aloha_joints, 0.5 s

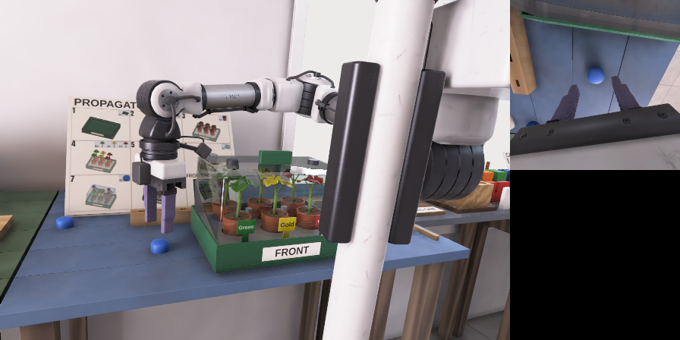R joints -5 103 -90 116 -77 84 -2, 430 392 59, -1 -1 -100, -84 -55 1, 56. Torso joints 567. Base. Camera -192 327 301, 96 -17 -21, -16 -98 8
[-0.092, 1.804, -1.569, 2.024, -1.347, 1.473, -0.043, 0.51, 0.567, 0.000, 0.000, 0.000]

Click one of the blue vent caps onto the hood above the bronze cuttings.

[-0.096, 1.762, -1.642, 2.045, -1.420, 1.424, -0.025, 0.51, 0.567, 0.000, 0.000, 0.000]
